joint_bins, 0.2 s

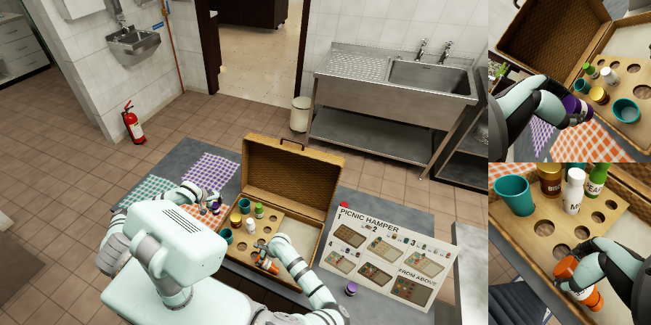R joints 32 30 -52 100 73 -85 80, 358 -38 855, -51 28 -81, 86 23 -46, 38, tips 13 14 104, 17 64 105, 3 64 105. L joints 29 51 -26 129 73 -102 70, 420 195 1033, 0 0 -100, -96 30 0, 30, tips 12 -17 104, 16 -59 105, 4 -60 106. Torso joints 349. Base. Camera -102 -247 1944, 63 34 -70, 44 -90 -5

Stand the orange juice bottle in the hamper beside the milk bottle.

131 128 129 125 132 128 126 73 128 128 128 128 128 128 128 128 128 128 128 128 128 128 128 128 46 128 128 128 128 128 128 128 128 128 128 128 128 128
